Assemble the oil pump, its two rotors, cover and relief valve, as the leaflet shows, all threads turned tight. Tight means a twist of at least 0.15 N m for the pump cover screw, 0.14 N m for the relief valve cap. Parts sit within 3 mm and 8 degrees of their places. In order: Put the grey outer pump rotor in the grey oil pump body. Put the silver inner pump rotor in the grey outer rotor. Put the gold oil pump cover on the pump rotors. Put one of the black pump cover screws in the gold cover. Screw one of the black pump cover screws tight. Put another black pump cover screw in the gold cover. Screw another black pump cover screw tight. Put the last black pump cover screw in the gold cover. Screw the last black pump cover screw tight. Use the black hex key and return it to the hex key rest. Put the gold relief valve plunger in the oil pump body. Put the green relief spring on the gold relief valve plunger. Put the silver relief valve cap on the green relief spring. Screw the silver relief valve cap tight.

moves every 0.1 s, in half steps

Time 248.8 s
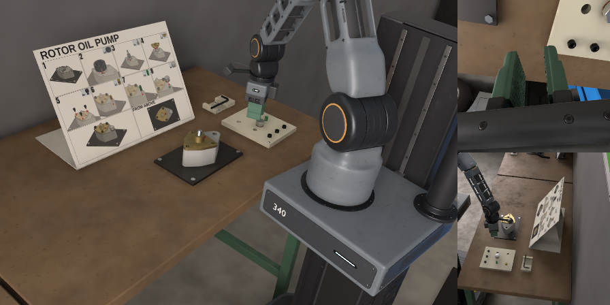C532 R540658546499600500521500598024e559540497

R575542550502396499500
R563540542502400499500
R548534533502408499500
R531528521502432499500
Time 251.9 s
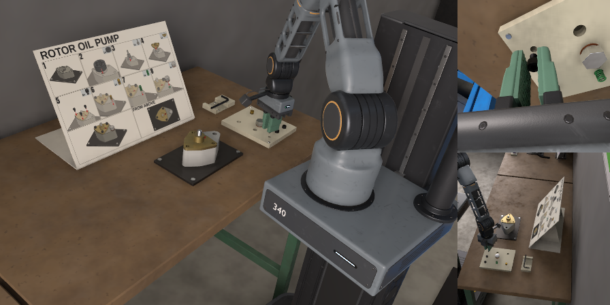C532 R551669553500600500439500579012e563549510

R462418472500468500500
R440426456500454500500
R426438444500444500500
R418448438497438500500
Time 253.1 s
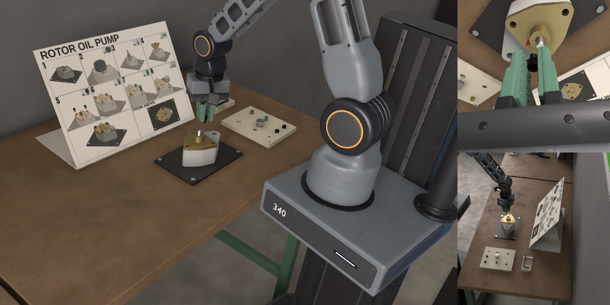C532 R504648518500600500406500467012e548536480

R438550456500440500500
R463560474501446502500
R483554488498460501500
R495536497498476501500
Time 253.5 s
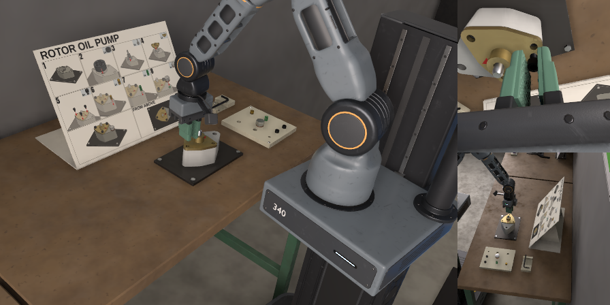C532 R494659511500600500426500432012e538541482

R499518498500488500500
hold
hold
hold
R500504503
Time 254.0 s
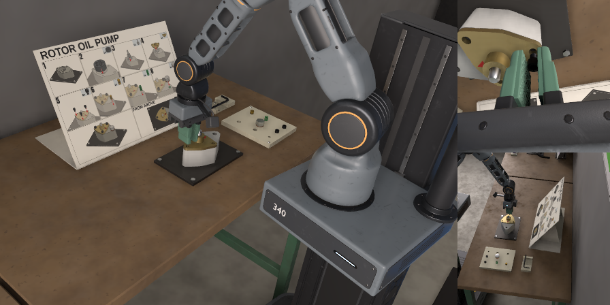C532 R494661511500600500429500430012e537543483

R500508503
R498510501
R500510500
R500510500
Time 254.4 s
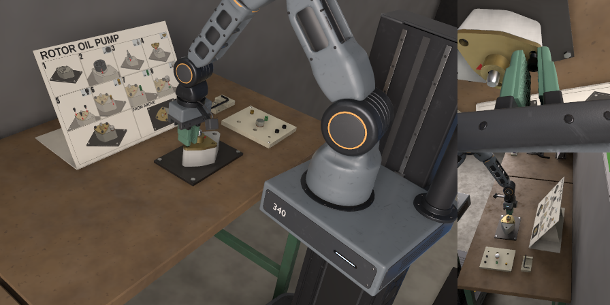C532 R494663511500600500429500430012e535544484

R500510500
R500508500
R500506500
hold
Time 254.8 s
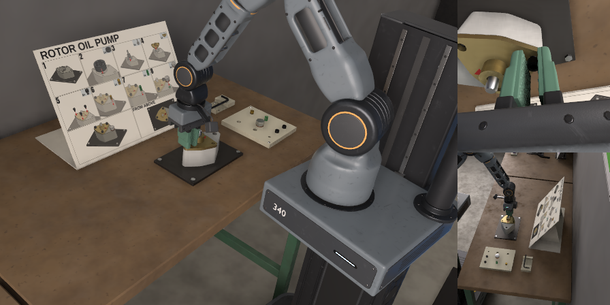C532 R494664511500600500429500430012e535545484

hold
R500502500501546502500
R500502500501592502500
R500502500498612501500
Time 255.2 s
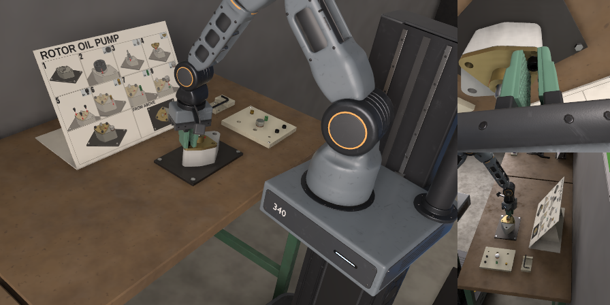C532 R494664511500600501406500465012e535544484

R500502500498614501500
R500502500498616501500
R500502500498614501500
R500502500498612501500
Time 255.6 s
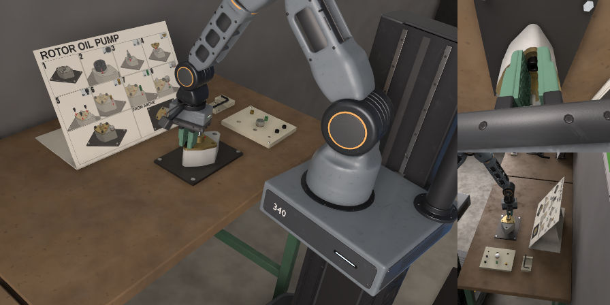C532 R495664511499600500411499546012e535544484

R498502501499614498500
R498502501499614498500
R497502500498614501500
R497502500500614503500
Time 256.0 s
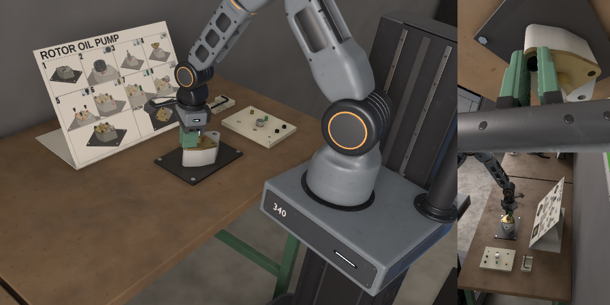C532 R495664511500600500475500597012e535545484

R497502500500614500500
R498502501500614500500
R498502501498614501500
R498502501498614501500
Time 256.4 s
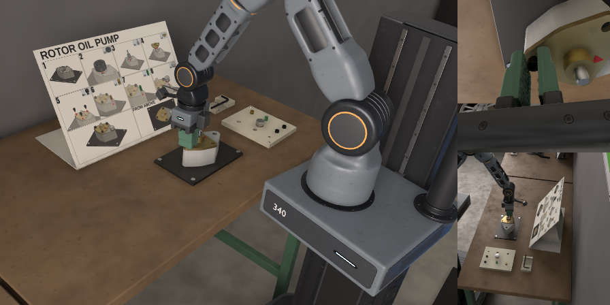C532 R495664511500600500555500584012e535545484

R498500501500614500500
R498500501500614500500
R498500501500614500500
R498500501500614500500
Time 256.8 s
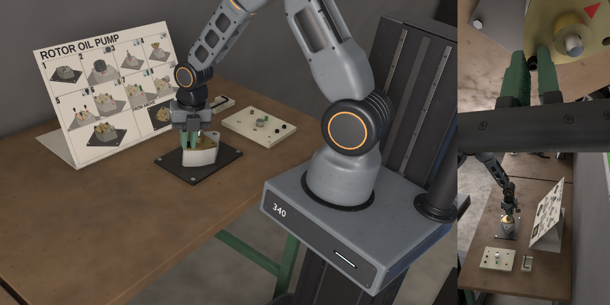C532 R495664511500600500599500516012e534545484

R498500501498614501500
R498500501500614503500
R498500501500614500500
R498500501500612500500
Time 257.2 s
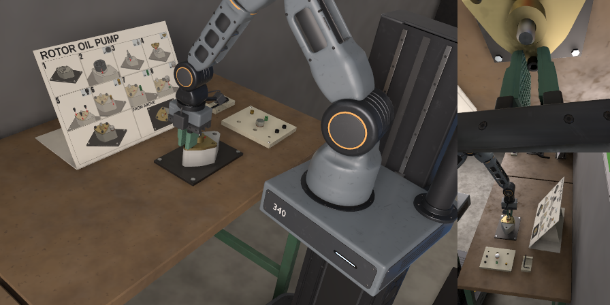C532 R494664511500600500578500437012e534545484

R500500503500612500500
R500500503500614500500
R500500503500614500500
R500500503500612500500
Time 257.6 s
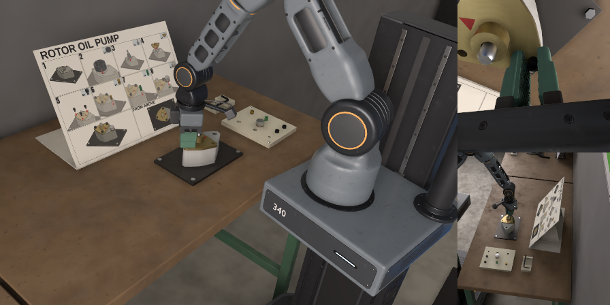C532 R494665511500600500516500401012e534545484

R500500500500606500500
R500500500500568500500
hold
hold
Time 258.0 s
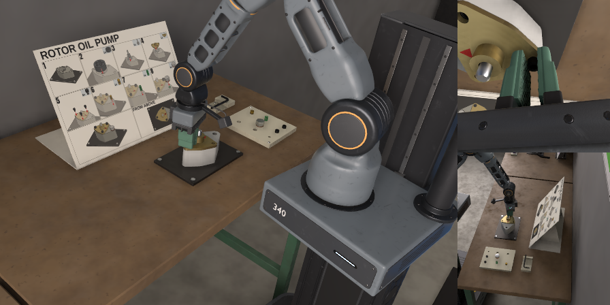C532 R494665511500600500467500406012e534545484

hold
R500500500500500500510
R500500500500500500504
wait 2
R500500500500476500500
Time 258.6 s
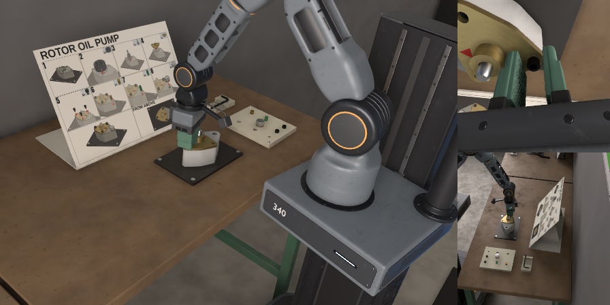C532 R494665511500600500467500406017e534545484

R500500500500432500500
R500500500500398500500
R500500500500388500500
R500500500500386500500
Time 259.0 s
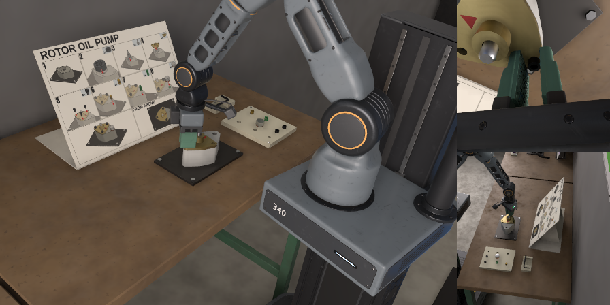C532 R494665511500600500529500404016e534545484

R500500500500386500500
R500500500500386500500
R500500500500386500500
R500500500501386502500
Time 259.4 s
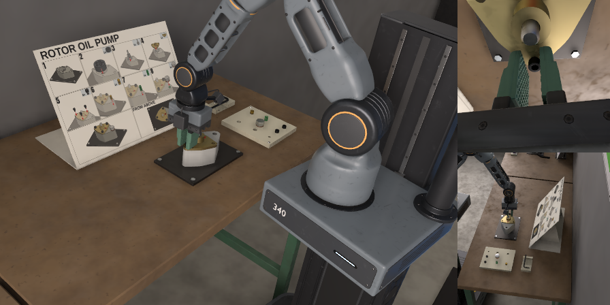C532 R494665511500600500591500458016e534545484

R500500500501386502500
R500500500502386499500
R500500500502386499500
R500500500500386500500
